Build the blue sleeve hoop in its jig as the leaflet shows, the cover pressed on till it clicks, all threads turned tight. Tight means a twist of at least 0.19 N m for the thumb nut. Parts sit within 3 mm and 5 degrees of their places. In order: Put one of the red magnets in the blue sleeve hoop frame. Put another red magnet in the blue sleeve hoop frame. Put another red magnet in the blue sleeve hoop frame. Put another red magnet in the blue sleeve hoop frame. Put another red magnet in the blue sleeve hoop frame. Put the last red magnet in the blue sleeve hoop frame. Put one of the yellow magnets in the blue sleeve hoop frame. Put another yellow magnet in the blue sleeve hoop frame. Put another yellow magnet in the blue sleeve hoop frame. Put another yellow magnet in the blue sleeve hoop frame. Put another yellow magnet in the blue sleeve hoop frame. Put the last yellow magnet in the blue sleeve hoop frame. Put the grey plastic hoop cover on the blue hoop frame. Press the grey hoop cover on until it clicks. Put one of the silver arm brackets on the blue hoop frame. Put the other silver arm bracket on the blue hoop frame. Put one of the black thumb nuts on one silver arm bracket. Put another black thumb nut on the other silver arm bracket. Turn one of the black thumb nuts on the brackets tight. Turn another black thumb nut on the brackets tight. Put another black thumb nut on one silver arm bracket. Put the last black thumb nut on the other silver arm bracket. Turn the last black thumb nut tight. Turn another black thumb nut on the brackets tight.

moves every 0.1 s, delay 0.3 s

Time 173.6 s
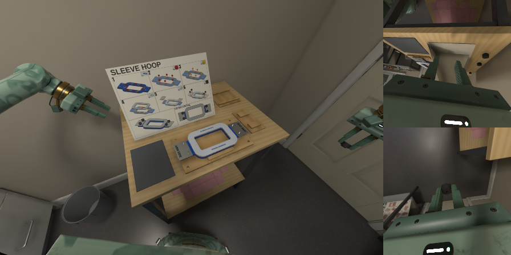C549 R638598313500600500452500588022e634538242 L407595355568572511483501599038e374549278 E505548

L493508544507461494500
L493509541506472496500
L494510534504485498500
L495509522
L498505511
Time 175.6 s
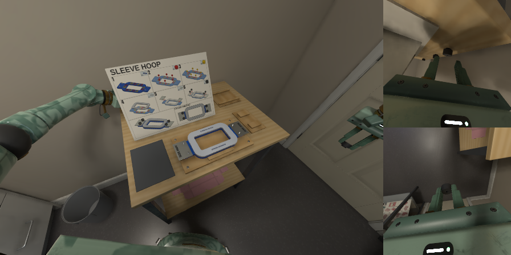C549 R638598313500600500452500588022e634538241 L421611394556558559427500569038e389562291 E505548

hold
L504504503
L508508507
L509510509
L507507508
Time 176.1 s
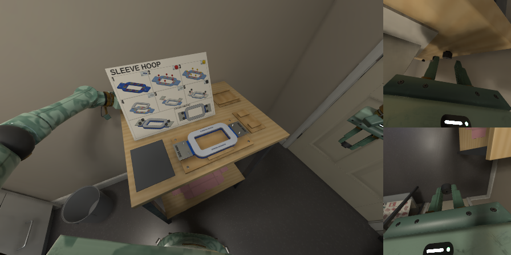C549 R638598313500600500452500588022e635538242 L421613394555558559427500568038e390563292 E505548

L504504505
L502501502
hold
hold
hold
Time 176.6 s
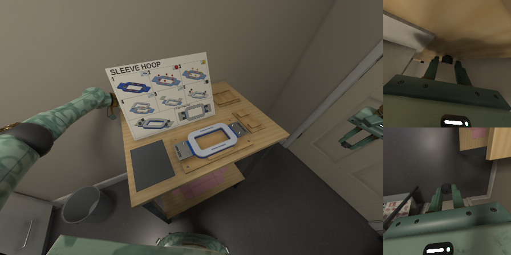C549 R638598313500600500452500588022e634538241 L424617398556558559427500568038e397566296 E505548

L499500499500500500476
hold
hold
L500499500
hold
hold
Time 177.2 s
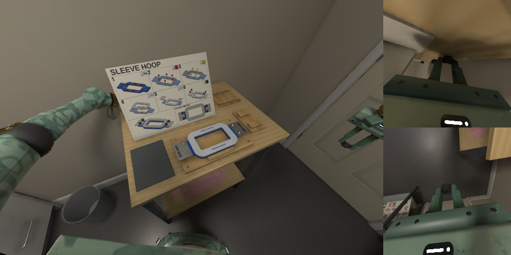C549 R638598313500600500452500588022e634538241 L424617398556558559427500568024e397566296 E505548

hold
L498493498
L494485497
L488473494
L482465491
L471469486
L464479481
L463487474500501500500e472489475
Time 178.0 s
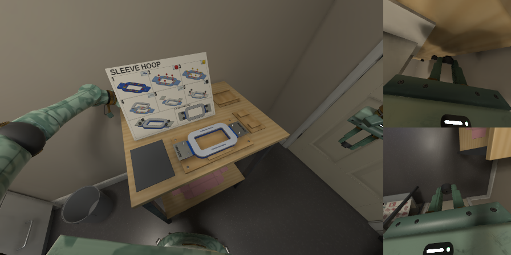C549 R638598313500600500452500588022e634538241 L422611397555558559427500568024e393563294 E505548

L469491468
L483490464
L498489465
L505491473
L505495483
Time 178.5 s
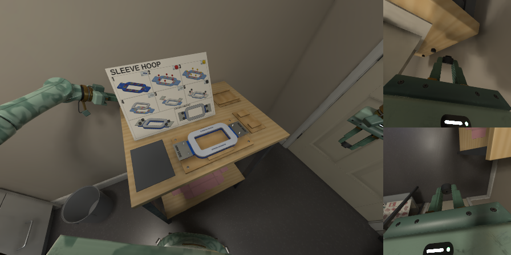C549 R638598313500600500452500588022e635538241 L405600386555559559427500568024e378556282 E505548

L503498492
hold
hold
hold
hold
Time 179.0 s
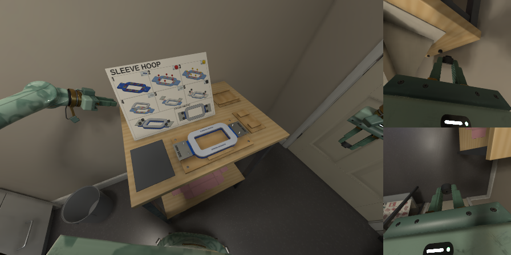C549 R638598313500600500452500588022e635538241 L405596374555559559427500569024e370552271 E505548

R494500502501493499500 L502499491
R487500504501484498500 L505499481
R476500508503471497500 L509499466
R467500511504460496500 L513500454
R461500514506453496500 L516500446
R459500515507452497500 L518500445499502499500
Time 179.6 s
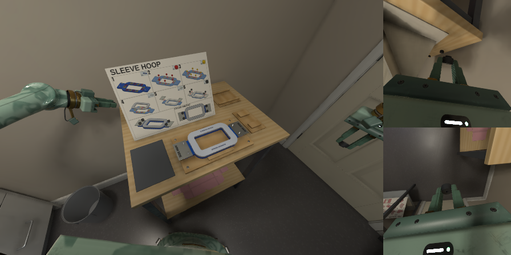C549 R636598314502600501443500582022e634538242 L406596370555559559427500569024e368551267 E505548

R458500515507451499500 L526500447499507499500
R457500515507451500500e497498510 L535500453500514500500
R456501514507451501500e496497512 L547500464500525500500
R455501514507451502500 L555500474499534500500
R455501514506450504500 L560500480500539500500
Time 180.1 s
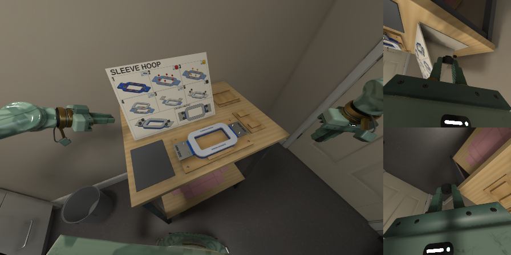C549 R616598322502599513401500513022e633538246 L416596344557559557429500571024e361542248 E505548

R455500513506450505500 L560500482500540500500e516521547
R456500512505451506500 L558500482500539500500
R456500511504451507500 L557499481500539500500
R456500510503451507500 L555500482500539500500
R456500509502451507500 L554500483500539500500
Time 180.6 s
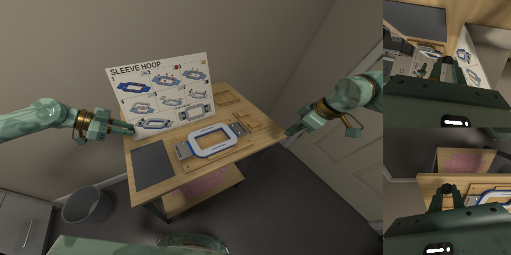C549 R592599330482597518429500430022e630537254 L444597330579559516480500598024e365549260 E505548

R457500509501450507500 L553500482500539500500
R458500508499450507500 L551500482500538500500
R459500507498451507500 L551500483501538500500
R462501507498453506500 L548502485501536501500e575509538
R471508506498463505500 L535511489501527501500e561515522
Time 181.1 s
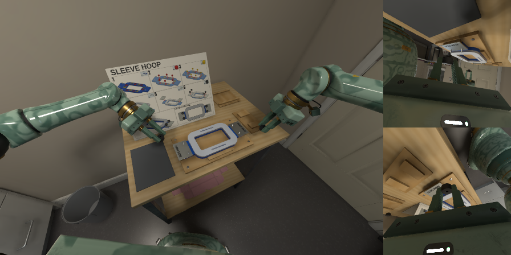C549 R569600336463593495512499401022e619538273 L473597321570558460550500587024e386558290 E505548

R481513503499476503500 L521519492501516500500e540515509
R490513501500488501500 L509517495500507500500
R497508500 L503510498
R501505499500499500500 L500505499501500500500
hold
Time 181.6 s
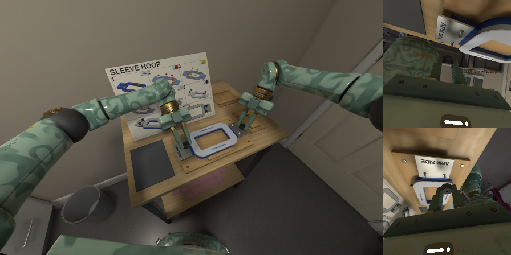C549 R552603339469588465574500433022e595539292 L494601314539559429587500548024e418563306 E505548

hold
hold
hold
hold
hold
